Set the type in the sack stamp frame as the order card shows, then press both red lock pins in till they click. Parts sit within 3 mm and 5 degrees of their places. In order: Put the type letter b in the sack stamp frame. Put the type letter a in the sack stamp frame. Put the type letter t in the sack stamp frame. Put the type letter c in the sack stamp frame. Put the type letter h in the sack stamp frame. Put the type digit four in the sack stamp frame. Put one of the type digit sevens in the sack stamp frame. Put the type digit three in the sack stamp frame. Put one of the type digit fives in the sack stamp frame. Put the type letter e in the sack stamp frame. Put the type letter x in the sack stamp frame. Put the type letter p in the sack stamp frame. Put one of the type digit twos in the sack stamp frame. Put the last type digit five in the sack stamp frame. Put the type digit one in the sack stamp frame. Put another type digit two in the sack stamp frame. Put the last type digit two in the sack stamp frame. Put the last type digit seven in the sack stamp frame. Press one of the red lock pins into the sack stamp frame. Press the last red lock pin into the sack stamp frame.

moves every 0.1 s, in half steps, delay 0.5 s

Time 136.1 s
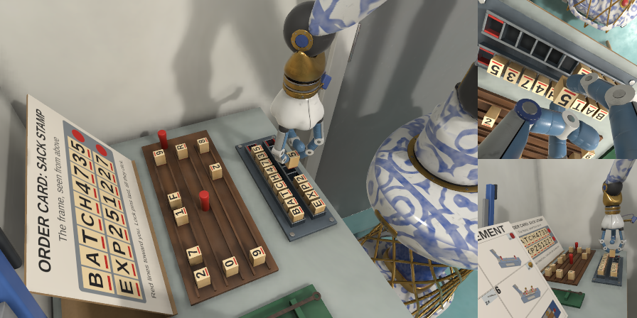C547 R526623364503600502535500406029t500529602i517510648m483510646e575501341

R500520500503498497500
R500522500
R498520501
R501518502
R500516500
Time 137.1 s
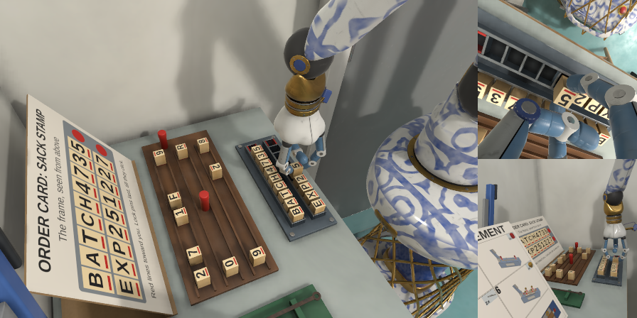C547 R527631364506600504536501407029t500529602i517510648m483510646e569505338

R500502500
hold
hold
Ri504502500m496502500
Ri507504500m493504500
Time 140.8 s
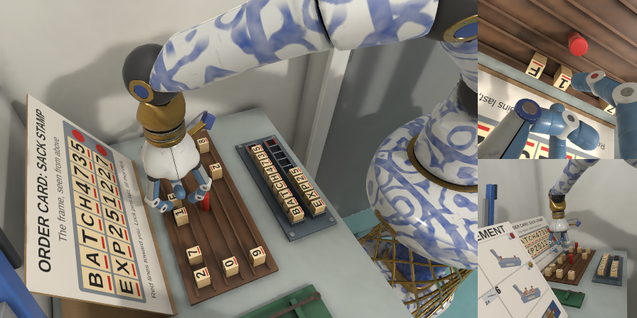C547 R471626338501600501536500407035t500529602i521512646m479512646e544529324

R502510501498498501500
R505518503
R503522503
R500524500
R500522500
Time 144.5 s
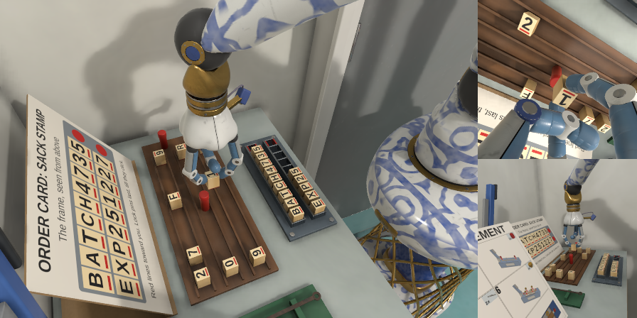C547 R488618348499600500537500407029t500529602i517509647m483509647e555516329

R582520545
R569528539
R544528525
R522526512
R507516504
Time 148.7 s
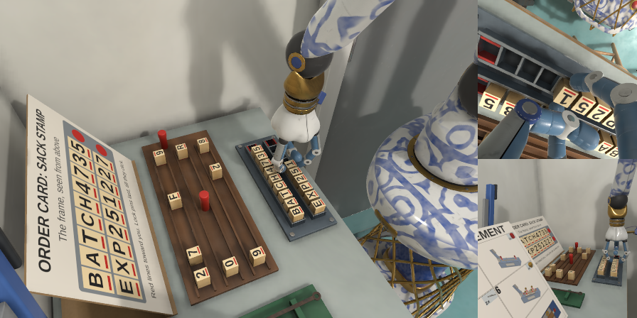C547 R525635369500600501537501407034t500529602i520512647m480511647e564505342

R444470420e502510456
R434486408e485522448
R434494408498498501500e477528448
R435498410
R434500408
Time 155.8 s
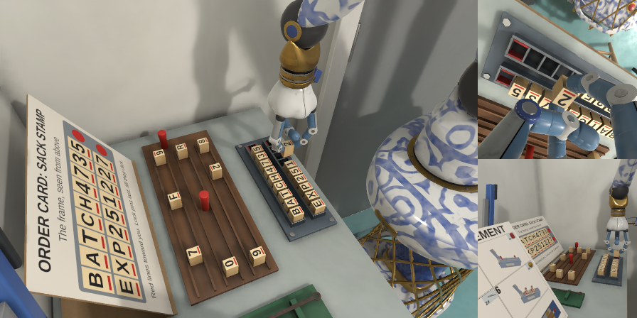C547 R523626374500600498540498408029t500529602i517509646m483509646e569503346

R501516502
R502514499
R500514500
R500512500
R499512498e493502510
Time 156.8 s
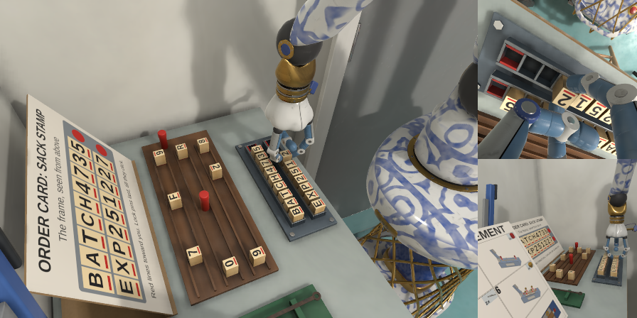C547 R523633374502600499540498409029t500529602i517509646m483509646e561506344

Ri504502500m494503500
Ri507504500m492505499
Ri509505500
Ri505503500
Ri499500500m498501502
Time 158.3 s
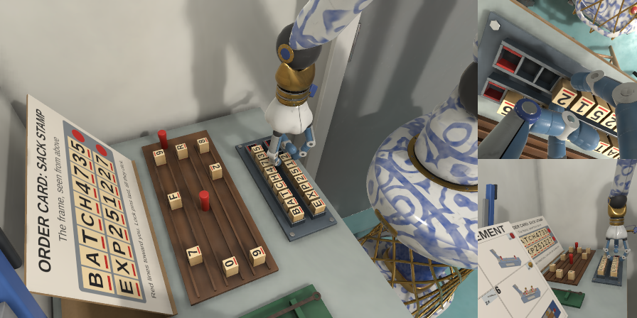C547 R523635374502600499540498409034t500529602i521512646m481510648e560506346

R491456496500524500500
R483450492500548500500
R474460491500568500500
R470474490500582500500
R466486489500588500500e484520457
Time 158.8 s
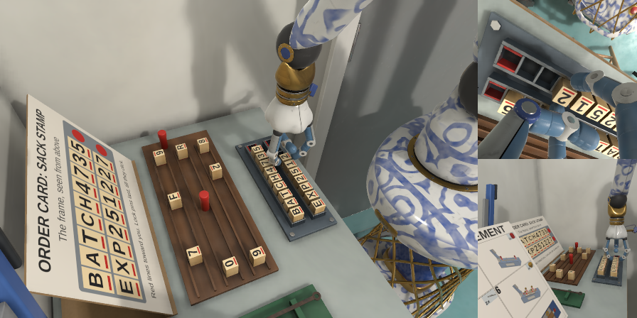C547 R523634374502600499540498409035t500529602i521512646m479512647e561506346

R467490486500590500500e480526452
R467494486500590500500e479528454
R466494489498590501500e477528457
R466496489498590501500e475532455
R468498488500590500500e477534455
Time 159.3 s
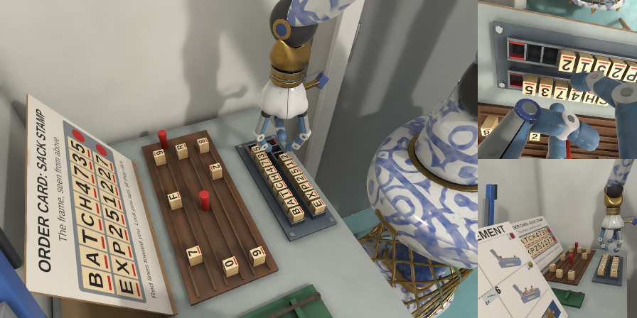C547 R518624372501600499495499400035t500529602i521512646m479512647e567504341

R468500488500590500500e477536457
R468500488501588502500e476538459
R465500487501590502500e476542461
R467502486500590500500e477544463
R468504488498588501500e476544467
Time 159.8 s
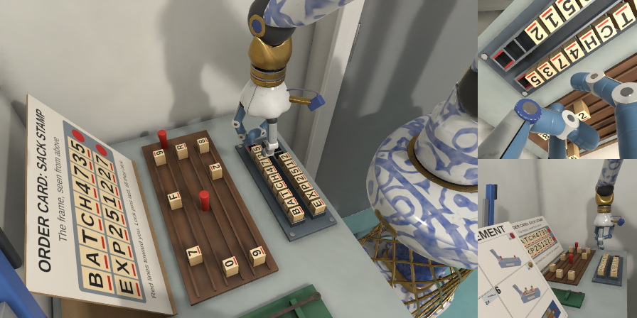C547 R509622369500600498424499435035t500529602i521512646m479512647e561512329

R468504488498588501500e475544472
R466506489500590500500e476544474
R468508488500588500500e476546476
R470512490501582502500e480544481
R473516491499574502500e481540485
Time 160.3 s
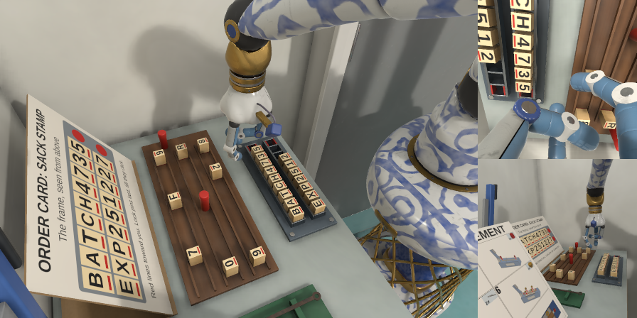C547 R500622366500600500401500512035t500529602i521512646m479512647e555523318

R479518493499554502500
R488518495498532501500
R495512497500514500500
hold
hold
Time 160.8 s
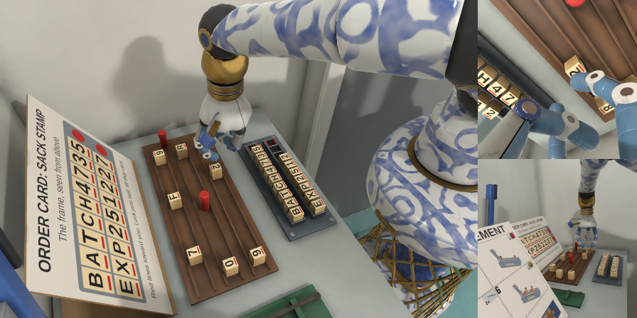C547 R492624363500600500439500579035t500529602i521512646m479512647e548535311

hold
R496502499
R491506498
R494510500
R498512501
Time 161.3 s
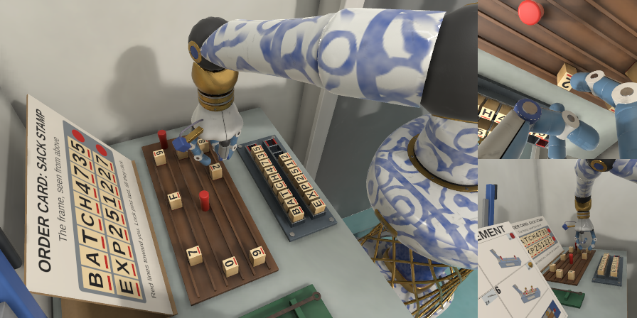C547 R489628362500600500463500593035t500529602i521512646m479512647e545540310

R500518500
R500522500
R500522500
R500518500
R500514500
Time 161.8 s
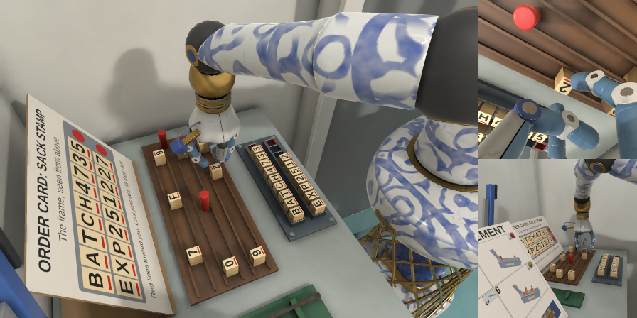C547 R487629362500600500463500593035t500529602i521512646m479512647e545541310

R500508500
R500504500
hold
hold
hold
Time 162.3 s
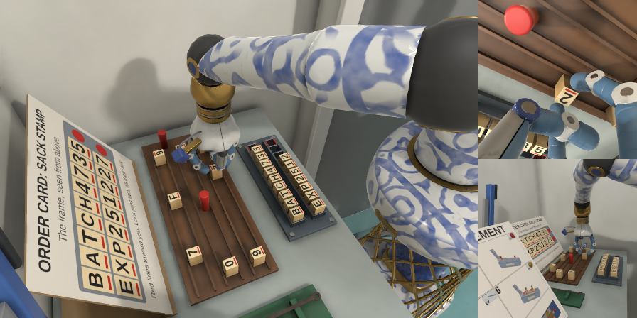C547 R487634362500600500463500593035t500529602i521512646m479512647e543543310

Ri496498500m505498500
hold
Ri496498500
hold
Ri497499500m503498499
Ri496498500m504497498
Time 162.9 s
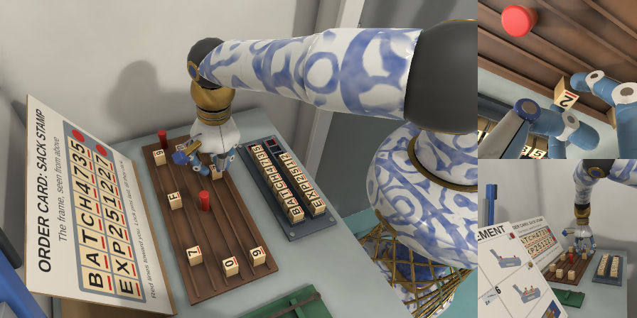C547 R487635362500600500463500593035t500529602i521512646m479512647e543543310

Ri494498499m506497497
Rm507498497
Ri493499498m507499497
Ri493499497m508500497
hold
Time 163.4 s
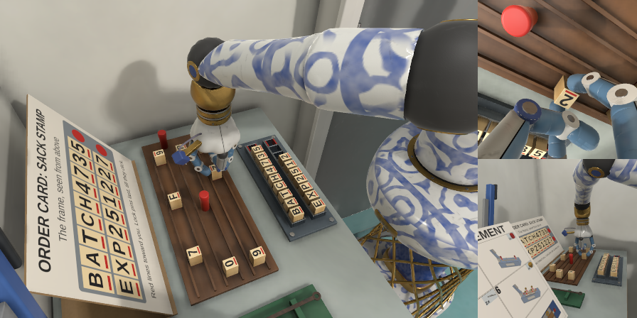C547 R487635362500600500463500593030t500529602i518510647m482510647e543543310

hold
R500488500
R502472499e508490498
R504446501500494500500e516478499
R507430504500482500500e522464504
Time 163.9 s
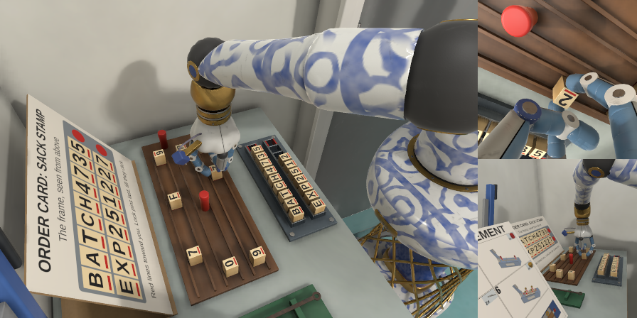C547 R487635362500600500463500593028t500529602i517509647m483509646e543543310

R515440510500456500500e525452514
R525460516498430501500e524448520
R532478516498418501500e523452523
R532486516500416500500e522454525
R530490517500416500500e519456530
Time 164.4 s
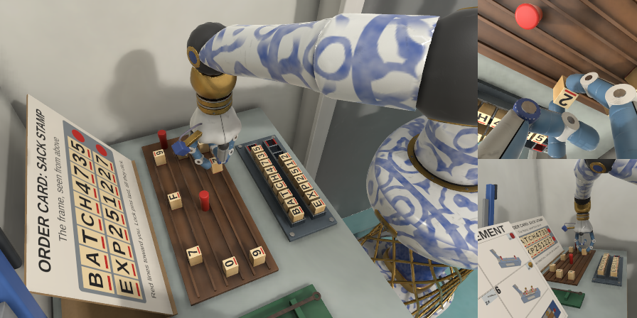C547 R488627361500600500460500592029t500529602i517509647m483509646e545541310

R530492518499414498500e518458532
R532496518499414498500e518460534
R532498518499414498500e519462536
R530498517499416498500e519464538
R530498517499414498500e519466538
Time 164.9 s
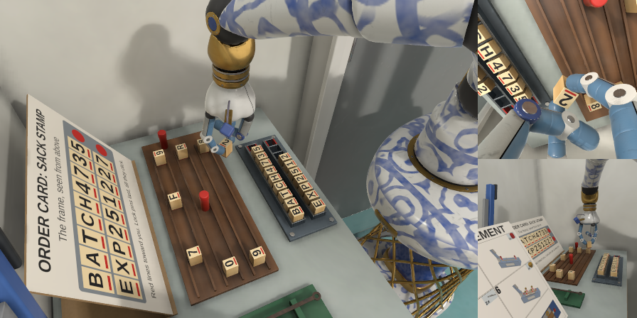C547 R495619365499600498412500548029t500529602i517509647m483509646e551528315

R532500518499414498500e519468538
R530500517499414498500e519470536
R530500517499416498500e519472536
R530502517499416498500e519474536
R532504516499414498500e519476536
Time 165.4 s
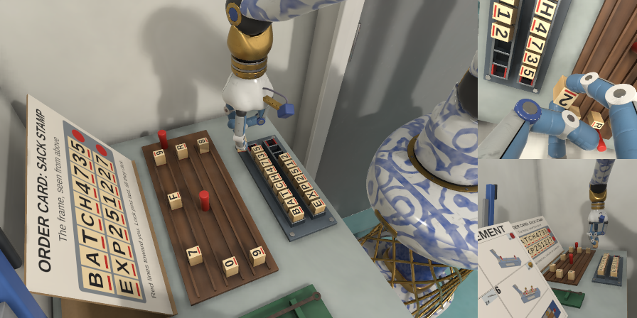C547 R503618370501600497404500472028t500529602i517509647m483509646e556517325

R532506516501414498500e519480532
R532508516501416498500e517482531
R531512514501416498500e515484531
R527516513501422498500e511488526
R524520512501432498500e506494521
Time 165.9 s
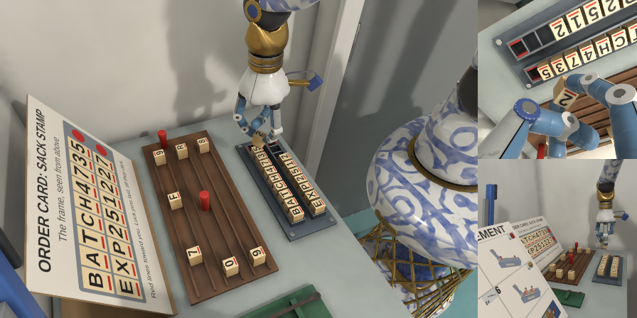C547 R511619374504600498452500412028t500529602i517509647m483509646e561509335

R517524510501454498500
R510522506502474499500
R504514501500488500500
hold
hold
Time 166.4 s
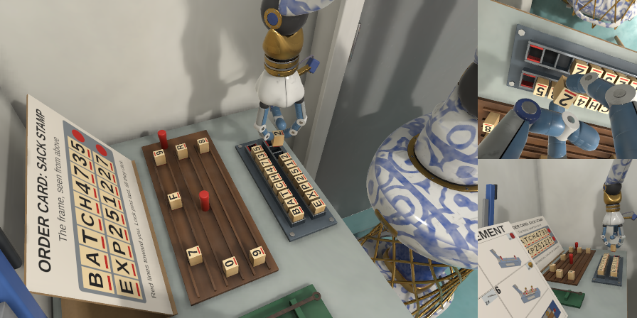C547 R519622378506600502524500403029t500529602i517509647m483509646e565505343

hold
hold
R498510501498504501500
R497520503498506499500
R499524502
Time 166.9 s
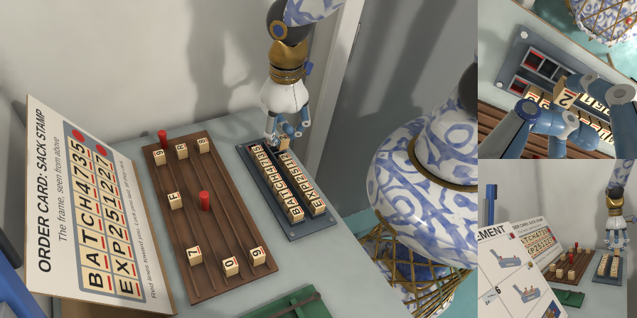C547 R521626379506600503541500409029t500529602i517509647m483509646e564505345

R500522500
R502518499
R500514500
R498512501
R500512500
R500512500
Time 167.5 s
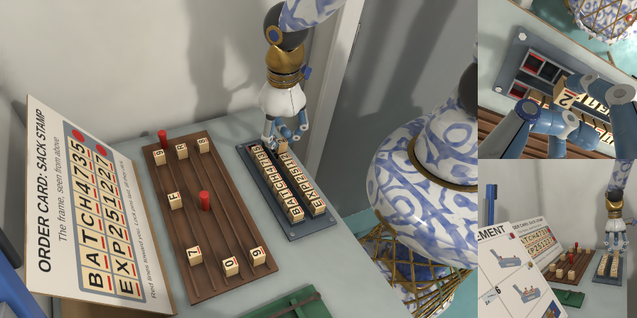C547 R520629380507600502539499408028t500529602i517509647m483509646e561507346

R500510500
hold
hold
R500500500
hold
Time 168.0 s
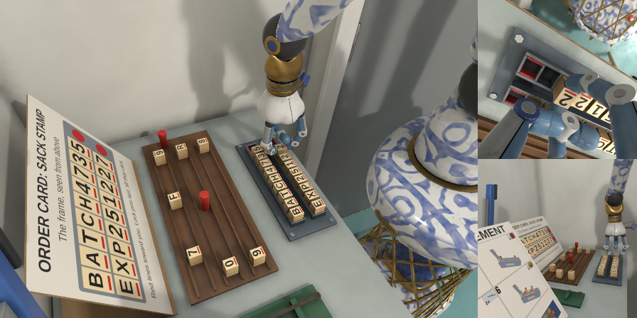C547 R521633379507600502539499408028t500529602i517509647m483509646e558508346

Ri504502500m494503500
Ri507504500m492505499
Ri509505500
Ri505503500m493504500
R500500500i499500500m493503502
Ri496498500m493502503
Rm496499503
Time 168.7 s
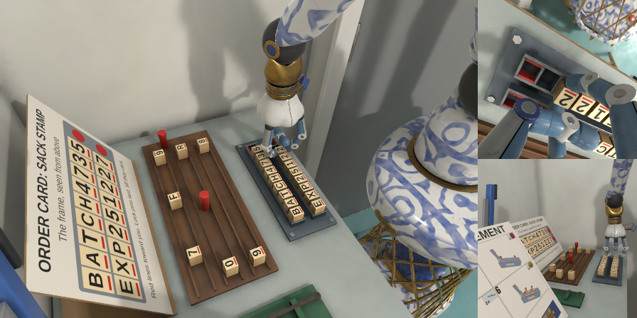C547 R521635379506600502539499408029t500529602i518509647m483509646e556509346

Rm499496502
Ri499499500m501495502
Rm501495502
Rm501497501
Rm500500499
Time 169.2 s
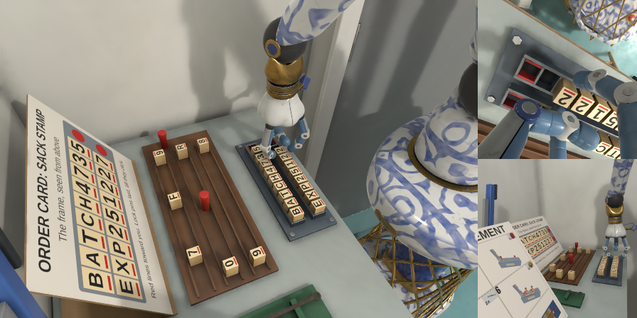C547 R521634380506600501539499408038t500529602i523513647m477514645e557509346

Rm498504498
Rm495508498
Rm496509498
R500498500m494508499
R500488500m495504500
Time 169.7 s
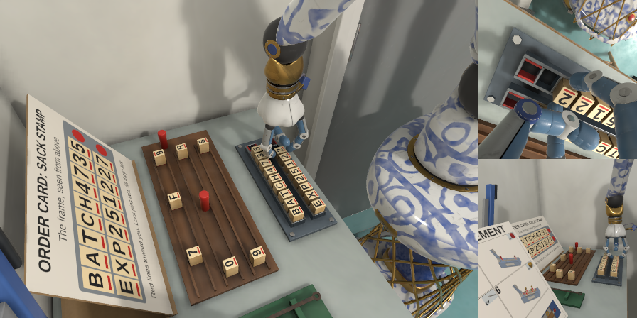C547 R521634379506600501539499408033t500529602i521511647m480508648e557509346

R498474499m496498502
R489456484m501494502e530484487
R478444465i500501500m503495502e538484481
R460452441498500501500m504497501e528492473
R445468422499500502500i501501500m503499500e511504466
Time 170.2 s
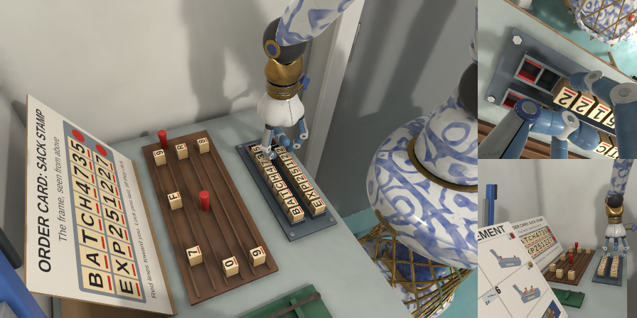C547 R521634379506600501539499408037t500529602i521511647m478517644e557509346

R438486412499500502500e494512458
R436494406499500502500
R438498407499500502500
R437500410499500504500
R436500408
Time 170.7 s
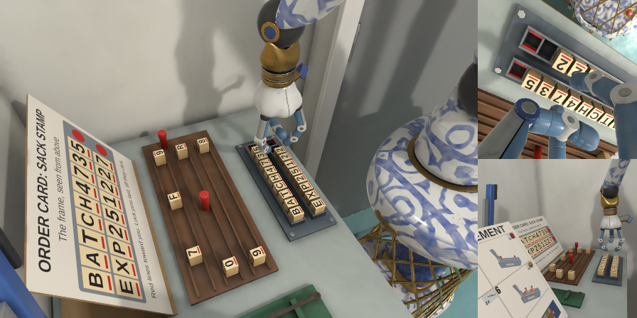C547 R516624373506600501539499408037t500529602i521512647m477513647e564505343

R436500408497500505500e477534457
R437502410
R437506410497500505500
R444512418
R451520431
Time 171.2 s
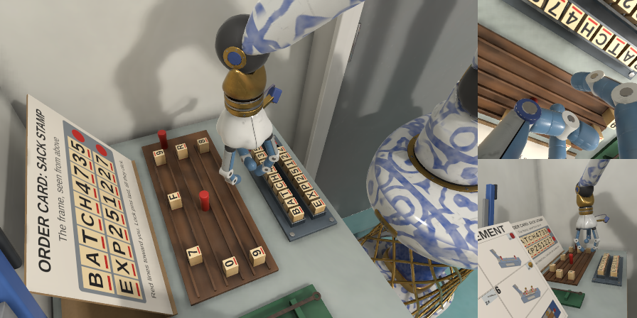C547 R500622349504600501539500408036t500529602i521512647m478513647e561511332

R466524454499500504500
R483522476
R496514493
hold
hold
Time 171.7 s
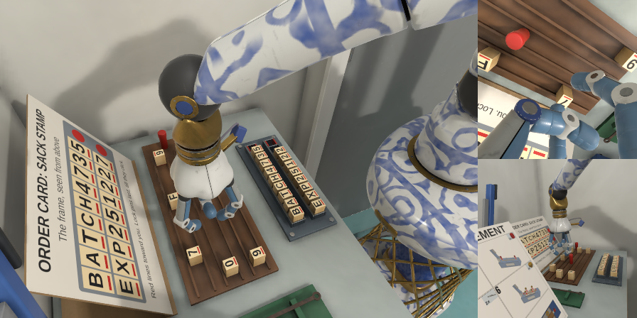C547 R484623325502600501539500408036t500529602i521512647m478513647e554521321

hold
R498508501498502501500
R498516501498504501500
R500522500e493514490
R500524500
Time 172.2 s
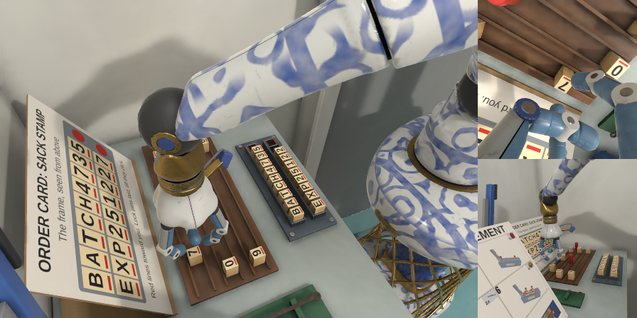C547 R479627319500600501539501408036t500529602i521512647m478513647e551526318

R500522500
R501520502
R500514500
R499508498
R500504500500500500500
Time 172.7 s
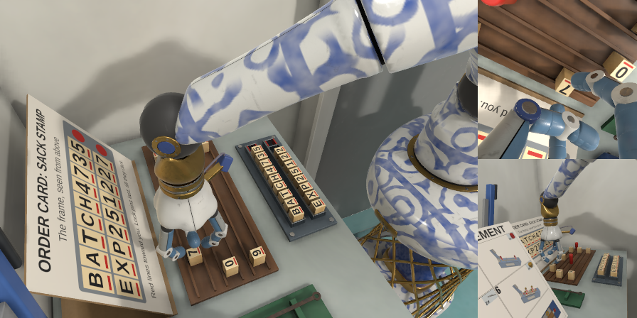C547 R479630319500600500537500407036t500529602i521512647m478513647e550527317

hold
R500500500
hold
Ri495497500m505497500
hold
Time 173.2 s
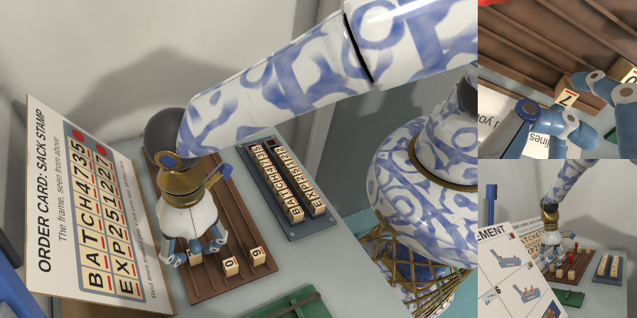C547 R479635319500600500537500407036t500529602i521512647m478513647e548529316

hold
hold
Ri498499499m503499499
Ri497500498m505498499
Ri496500497m507498498
Ri495500497m507498498
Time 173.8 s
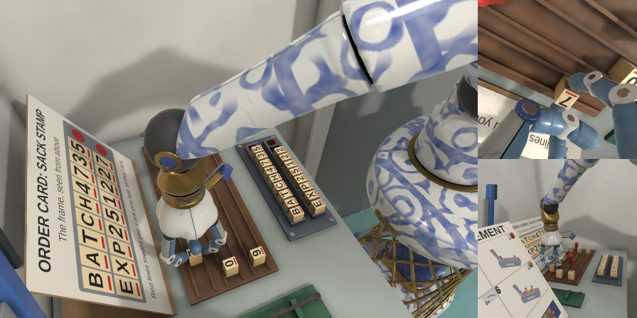C547 R479635319500600500537500407032t500529602i519510647m481511647e548529316

Ri494500498m507499498
Ri493500498m507499497
hold
hold
R500488500
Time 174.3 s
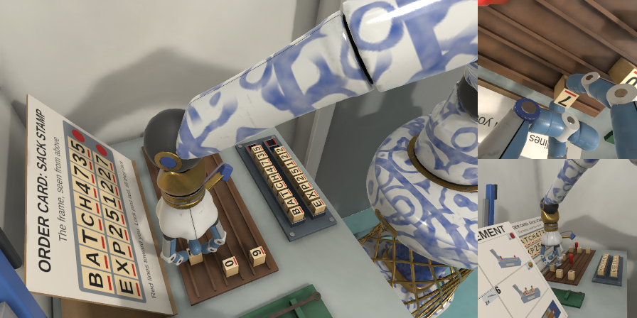C547 R479635319500600500537500407029t500529602i518509646m483509647e548529316

R500472500
R503446503
R508430512
R524434539
R540450568e536450531
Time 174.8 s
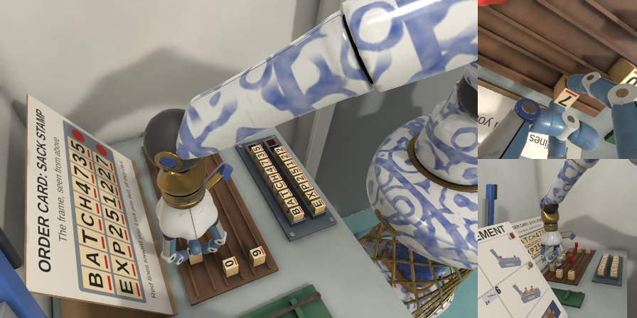C547 R479635319500600500537500407029t500529602i518510646m484509646e548529316

R551470585e535452536
R557486590500498500500e532458541
R557496592e527462544
R558500594501498498500e523466543
R556500594501498498500e521470544
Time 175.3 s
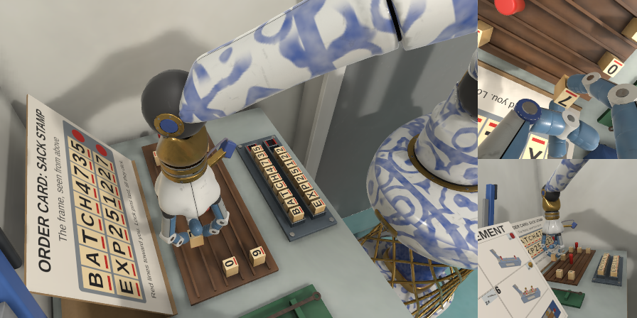C547 R481622322499600500537500407029t500529602i518510646m484509646e554521320

R558500594e521474546
R558500594e521476544
R558502594500498500500e519478545
R556504594e514482544
R555510592e510488541
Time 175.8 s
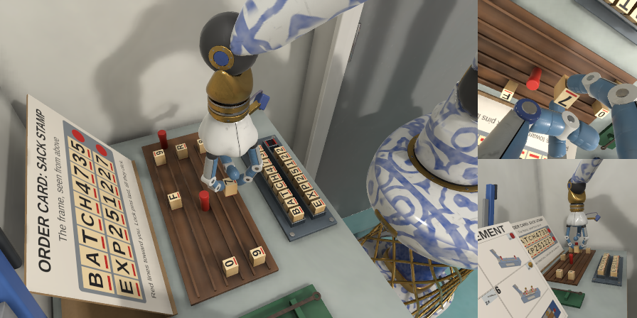C547 R495618345499600499538500408029t500529602i518510646m484509646e562510331

R550520581e497496532
R542530567
R527532542502498499500
R512528520
R504516505
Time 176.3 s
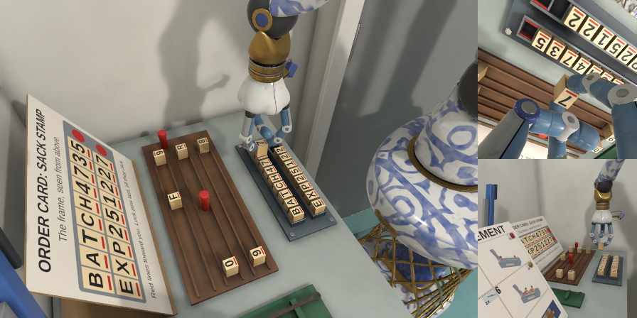C547 R510618370498600498540499408029t500529602i518510646m484509646e567504344

hold
hold
hold
hold
hold
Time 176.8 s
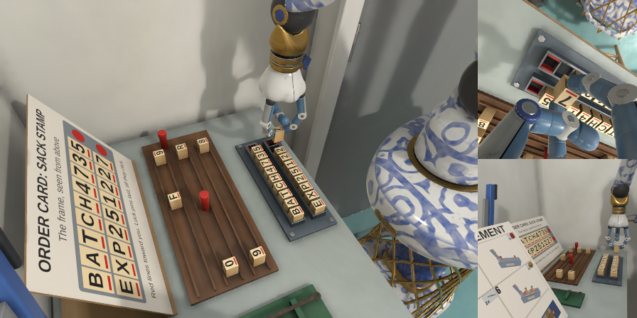C547 R519625385498600498541499409029t500529602i518510646m484509646e564504350

R498510499500498500500
R498520499499494498500
R498522501e484508509
R498520501e489506513
R500518500e491504513
